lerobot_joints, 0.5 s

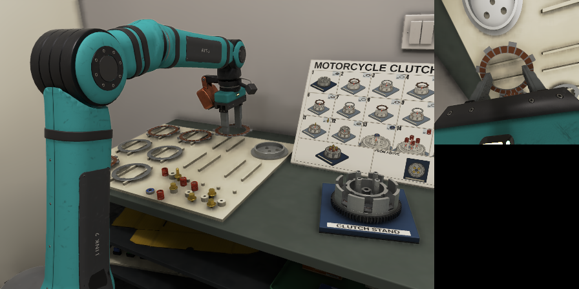R joints 7 9 92 0 78 -85, 743 -83 930, 0 0 -100, -98 21 0, 65. Camera -291 -443 1312, 86 35 -37, 35 -94 -6
{"j1.pos": 6.9, "j2.pos": 9.0, "j3.pos": 92.4, "j4.pos": -0.1, "j5.pos": 78.5, "j6.pos": -84.6, "grip.pos": 59}

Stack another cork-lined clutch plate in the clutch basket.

{"j1.pos": 17.6, "j2.pos": 3.5, "j3.pos": 95.5, "j4.pos": -0.1, "j5.pos": 80.9, "j6.pos": -93.6, "grip.pos": 61}
